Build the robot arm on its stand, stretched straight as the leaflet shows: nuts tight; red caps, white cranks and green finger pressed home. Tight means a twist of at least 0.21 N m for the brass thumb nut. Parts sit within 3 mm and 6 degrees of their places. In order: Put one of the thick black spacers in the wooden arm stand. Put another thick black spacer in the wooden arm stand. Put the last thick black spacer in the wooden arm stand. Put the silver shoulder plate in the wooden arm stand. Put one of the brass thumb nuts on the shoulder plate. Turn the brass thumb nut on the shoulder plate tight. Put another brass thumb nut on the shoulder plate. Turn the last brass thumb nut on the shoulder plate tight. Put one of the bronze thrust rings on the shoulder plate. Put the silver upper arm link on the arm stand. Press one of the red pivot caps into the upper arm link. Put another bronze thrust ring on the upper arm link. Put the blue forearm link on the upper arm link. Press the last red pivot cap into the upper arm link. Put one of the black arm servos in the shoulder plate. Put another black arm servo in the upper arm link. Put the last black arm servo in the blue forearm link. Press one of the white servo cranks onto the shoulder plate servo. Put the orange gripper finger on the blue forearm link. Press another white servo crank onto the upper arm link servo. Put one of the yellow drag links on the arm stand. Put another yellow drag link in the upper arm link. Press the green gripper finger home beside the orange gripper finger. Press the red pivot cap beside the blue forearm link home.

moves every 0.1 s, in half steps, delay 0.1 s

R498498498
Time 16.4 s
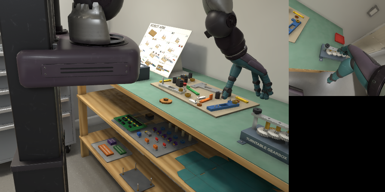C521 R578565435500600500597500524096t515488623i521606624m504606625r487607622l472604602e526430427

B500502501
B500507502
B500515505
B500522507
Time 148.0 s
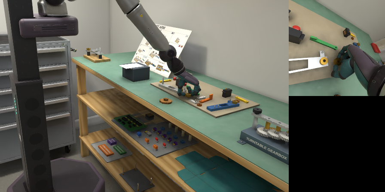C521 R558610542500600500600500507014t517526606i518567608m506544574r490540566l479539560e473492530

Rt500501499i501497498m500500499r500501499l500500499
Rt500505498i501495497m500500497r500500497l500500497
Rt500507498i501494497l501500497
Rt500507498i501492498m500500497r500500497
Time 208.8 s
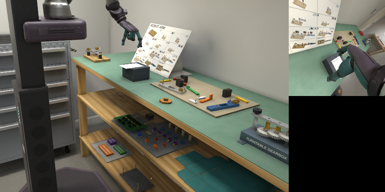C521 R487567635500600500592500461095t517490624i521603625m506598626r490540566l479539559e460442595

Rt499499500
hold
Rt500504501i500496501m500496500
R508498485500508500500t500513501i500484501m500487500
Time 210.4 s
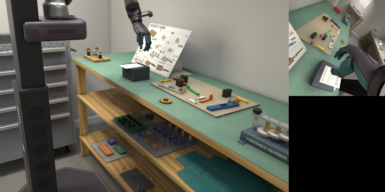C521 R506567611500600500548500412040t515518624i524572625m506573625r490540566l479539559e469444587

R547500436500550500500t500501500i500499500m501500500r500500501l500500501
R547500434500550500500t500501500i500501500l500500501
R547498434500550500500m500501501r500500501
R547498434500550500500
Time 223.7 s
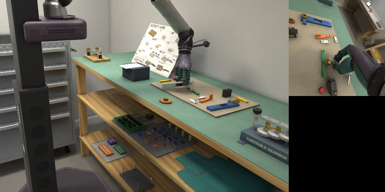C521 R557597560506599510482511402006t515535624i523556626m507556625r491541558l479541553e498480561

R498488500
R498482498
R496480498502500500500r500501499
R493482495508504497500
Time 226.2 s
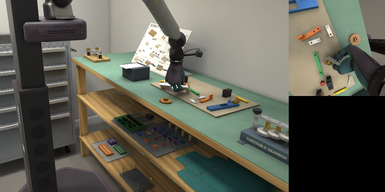C521 R551601553533571562467570437008t514534624i523557626m506557625r490542556l478542551e491474520

R496498500489502507500t500494500i499508500m500507500r500500501l500500501
R496498500476506515500t500485500i500518499m500517499r500500503l500498504
R496496502466508520500t501489500i501514499m500514499r500499504l500499503
R498498502462508523500t501494500i501508500m500508500r500498507l501498505
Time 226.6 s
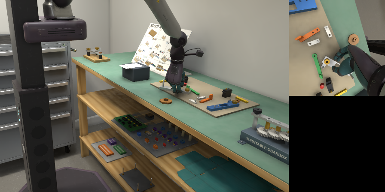C521 R550602553530577556462563433031t514523624i523569625m506569625r490542558l478540553e492474524

R498498502460508523500l500500503
R498498502460508523500r500500503l500500503
R498498502460508523500i500499500m500499500r500500502l500500502e520530582
R498498502460508523500r500500502
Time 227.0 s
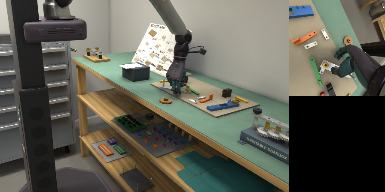C521 R550602552521591537452542423038t515521624i523573626m506574625r490540564l478540557e496475539

R498500502461508525500
R498500502461508525500l501500501
R498502502461508525500
R496500502462506523500
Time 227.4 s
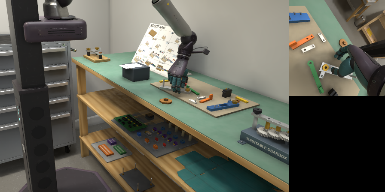C521 R550602552509598515444517419037t515521624i523573626m506573625r490540566l479540559e499482551

R495490507472504515500
R491476509l500499501
R484466516
R476464521e497468506
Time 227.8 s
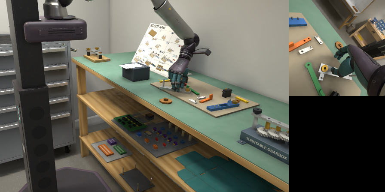C521 R549601552500600500442500419037t515521624i523573626m506573625r490540566l479539559e500489560

R478474521
hold
hold
hold
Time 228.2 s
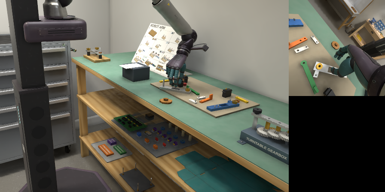C521 R546597555500600500442500419037t515521624i523573626m506573625r490540566l479539560e499484561

hold
R502498504500494500500
R505498511500488500500
R510498519500480500500
R513500521500474500500
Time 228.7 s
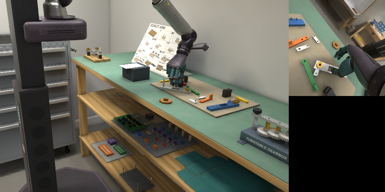C521 R547597556500600500445500417037t515521624i523573626m506573625r490540566l479539560e499484561

R512500519500476500500
R510498517500478500500
hold
hold
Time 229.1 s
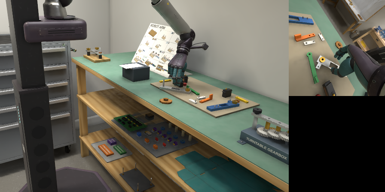C521 R549597559500600500456500410037t515521624i523573626m506573625r490540566l479539560e498484564

hold
hold
R498520498
R498540498500498500500
R496554498
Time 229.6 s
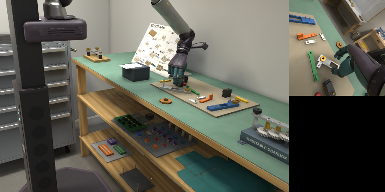C521 R549597560500600500458500409037t515521624i523573626m506573625r490540566l479539560e498484565

R498550498
R498534498
R498518498
hold
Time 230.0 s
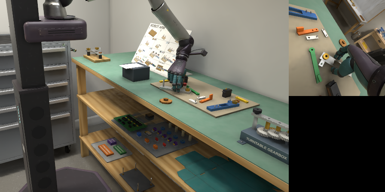C521 R549605559500600500459500409037t515521624i523573626m506573625r490540566l479539560e499491566

hold
hold
Rt500505500i500495500m500495500
hold
Ri500494500m500495500
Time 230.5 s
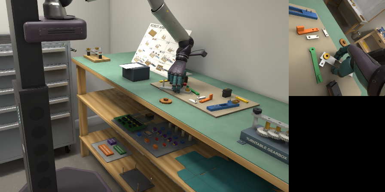C521 R549606559500600500459500409036t515521624i523572626m506572625r490540566l479539560e499492566

Rt500504500i500494500m500495500
Rt500499500i500494500m500495500
Ri500493500m500501500
Rt500501499i500497499m500499499
Rt501512498i500495498m500496498r500500499l500501499
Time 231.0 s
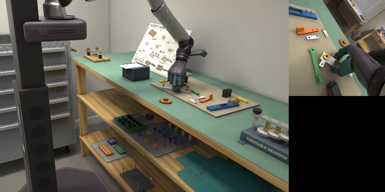C521 R549606559500600499459499409029t515522625i524566626m506567625r490540566l479539560e499492566

Rt502521495i499491497m500491497r500500497l501500497
Rt502525493i498488496m499489496l501500497
Rm499489496r500500497l501500497
Rr500500497l501500497
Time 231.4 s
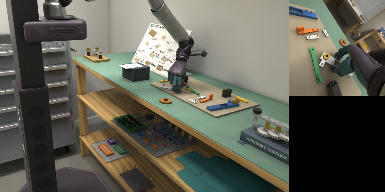C521 R549606559500600500459500409025t515526624i524565625m506565625r490540563l479539557e499492566

Rr500500497
R496502500r500500497l500500498
hold
Rr500501497l500501498
R496500500
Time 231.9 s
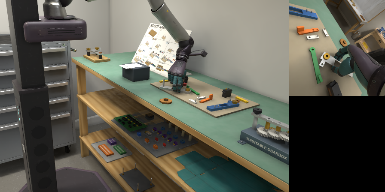C521 R549606559500600500459500409024t515526624i523565625m506565625r490540559l479539554e499492566

R496484500
R496464500r499501499l500501499
R498426500e493442489
R498392498e486416484
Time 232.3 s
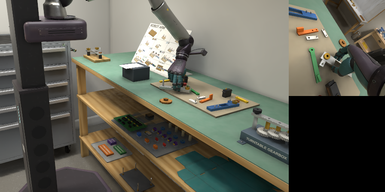C521 R549603560500600500459500409024t515526624i523565625m506565625r490541557l479541552e499490566

R496368496m500489496r500501499l500501499e478398482
R491356493500498500500e470388483
R472360481500490500500e457376479
R450374468500478500500e444366472
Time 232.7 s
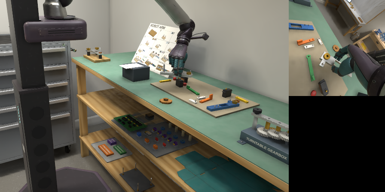C521 R548583559500600500459500409024t515526624i523565625m506565625r490542556l478542551e496474564

R421406447500468500500
R399438433500458500500
R384468425500454502500
R380484426500450502500e430410474
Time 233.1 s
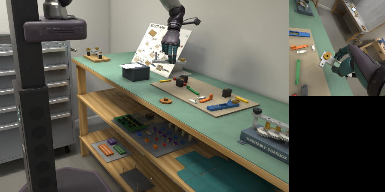C521 R536568551501600500477500403024t515526624i523565625m506565625r490542556l478542551e486453559

R382492439500450502500e433424480
R386496455500450500500e439436491
R391498485500448500500e442446507
R396498508500448500500
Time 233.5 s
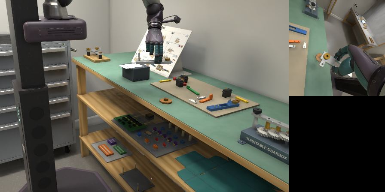C521 R518567541501600500505500400024t515526624i523565625m507565625r490542556l478542551e475439556

R403498534500448502500
R410498553500450502500
R414500573500450502500
R420500588500450500500
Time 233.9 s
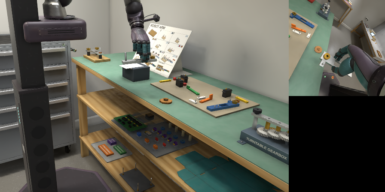C521 R503567547500600500534500406024t515526624i523565625m507565625r490542556l478542551e466432560

R424498604500450500500e469488548
R427498615500450500500e472492550
R432498625500450500500e476498551
R435500631502452500500
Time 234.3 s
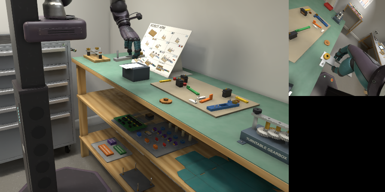C521 R491567564500600500559500419024t515526624i523565625m507565625r490542556l478542551e461430568

R440500636502454500500
R442500638502454502500
R444498638500454502500
R444498636500454500500
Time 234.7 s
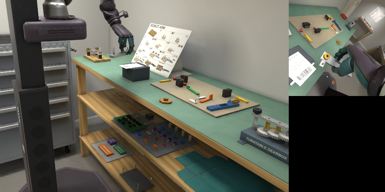C521 R481567586500600501578500437024t515526624i523565625m507565625r490542556l478542551e457430578

R442498636500456500500e484516556
R442498638502456500500e486520554
R444498638502456500500e486522552
R444498638502454500500e484522552
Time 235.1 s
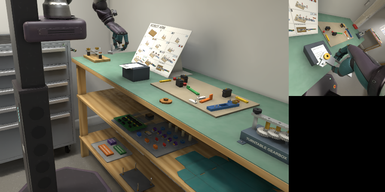C521 R472567609500600500591500459024t515526624i523565625m507565625r490542556l478542551e454433587

R444498636502454500500e482524552
R444498636502454500500i499489497m499488495r500501499e484526552
R444498636500456500500
R444498638500456500500
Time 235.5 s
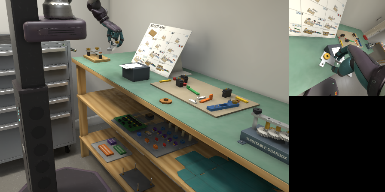C521 R463567632500600501599500483024t515526624i524565625m506565625r490543556l478542551e452436596

R444498638502454500500
R444498638502454500500e486534548
R446498635502454500500e488538548
R446498635502456500500e488540548
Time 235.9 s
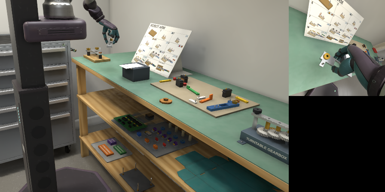C521 R454567655500600500600500509024t515526624i524565625m506565625r490543556l478542551e449441605

R446498635502456500500e486542548
R444498636502454500500e484544548
R446498637502454500500e484548548
R446504635502456500500e484554550
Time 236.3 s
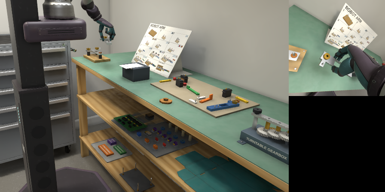C521 R445567677500600500594500534024t515526624i524565625m506565625r490543556l478542551e447448612

R450528623502460500500e484568556
R458554602502466500500
R472574566502476500500
R486578534
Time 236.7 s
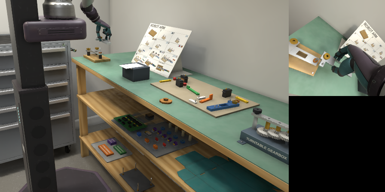C521 R438573697500600500585500553024t515526624i524565625m506565625r490543556l478542551e444458621

R495558509
hold
hold
hold
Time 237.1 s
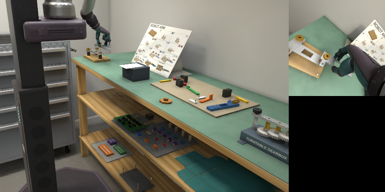C521 R437582700500600501583499556024t515526624i524565625m506565625r490543556l478542551e443466626

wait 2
R500498498
R502500498498500498500
R502506498493500495500
R502508496491500493500
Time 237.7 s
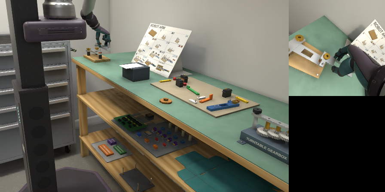C521 R437582700500600501583499556024t515526624i524565625m506565625r490543556l478542551e442467626

R502508496
hold
hold
R500498498
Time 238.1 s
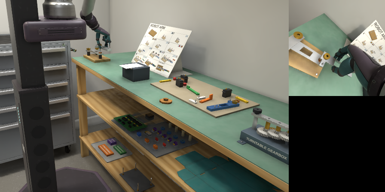C521 R437584700503600497583499556024t515526624i524565625m506565625r490543556l478542551e441468628

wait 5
R502498496
hold
R501496494
hold
R500496496
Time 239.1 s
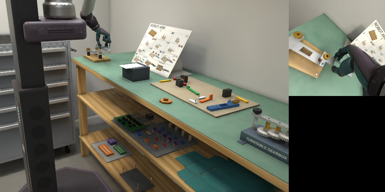C521 R437584700503600497583499556024t515526624i524565625m506565625r490543556l478542551e441469628

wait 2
R500500498
R498502498
R500504498
R500504496
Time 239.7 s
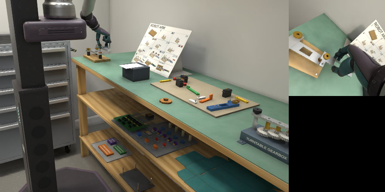C521 R437584700503600497583499556024t515526624i524565625m506565625r490543556l478542551e441469628

hold
R500500498
hold
R498498498t503523493m500487494
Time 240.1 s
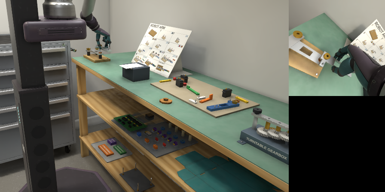C521 R437585700503600497583499556024t515526624i524565625m506565625r490543556l478542551e441469628

hold
R498500496
R500500496
R502500496
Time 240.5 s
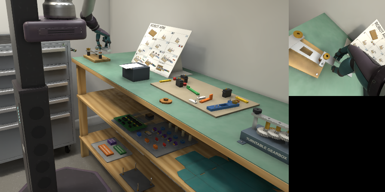C521 R437585700503600497583499556024t516525624i524565625m507565625r490543556l478542551e441469628

R502502496
R500502498
R500502498
hold
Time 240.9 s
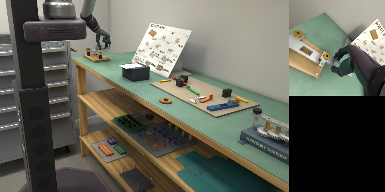C521 R437586700503600497583499556024t516525624i524565625m507565625r490543556l478542551e441470628

hold
hold
R498498498491500495500
R496498500485500492500
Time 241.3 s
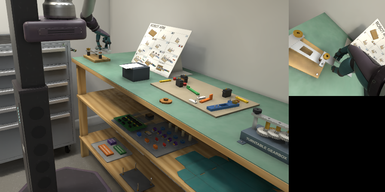C521 R437586700503600497583499556024t516525624i524565625m507565625r490543556l478542551e441470628

R494502501487500491500
R496504502
R498506500
R500508498
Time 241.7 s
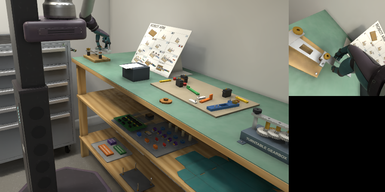C521 R437587700507599490583499557024t515525624i524565625m507565625r490543556l478542551e439472630

R500510496
R498508498e506516503
R498504498e504514504
Re502508502
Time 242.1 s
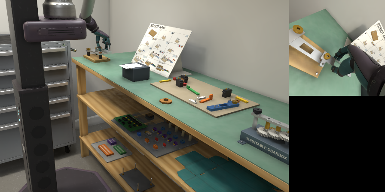C521 R437589700507599490582499557024t515525624i524565625m507565625r490543556l478542551e439474630

hold
hold
R500498496
hold
R500500498
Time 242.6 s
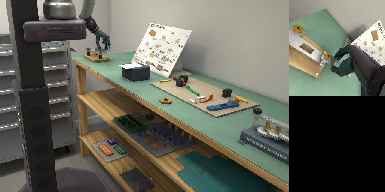C521 R437589700507599490582499557024t515525624i524565625m507565625r490543556l478542551e439474630

R498504500
R498506498
R500508496
R498508498
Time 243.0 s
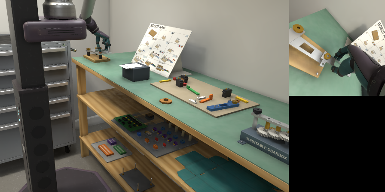C521 R437590700507599490582499557024t515525624i524565625m507565625r490543556l478542551e439475631

R498510500
R498508500
R498508498
hold
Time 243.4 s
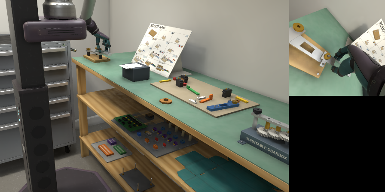C521 R437591700507599490582499557024t515525624i524565625m507565625r490543556l478542551e439476631

hold
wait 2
Rt502512497i499495499m499493497
Rt499500500i500499500m500499500
Rt500498500i500502500m500502500
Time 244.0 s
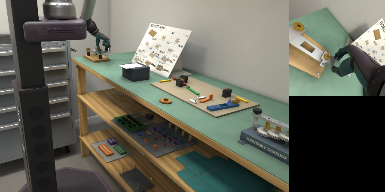C521 R437592700507599490582499557025t515525624i524565625m507565625r490543556l478542551e439477631

Rt500496500i500504500m500504500
R500498496t500497500i500505500m500505500
hold
Rt501500500i500503500m500503500r500498504l500498504
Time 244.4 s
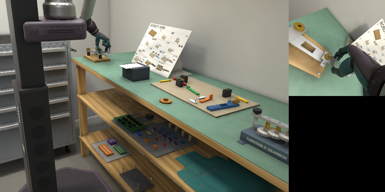C521 R437592700507599490582499557033t515521624i524569626m507569625r490543556l478542551e439477631

Rt500501500r500499503l500499503
Rr500498507l501498506
Rt500501500r500499504
R500490498l500500503
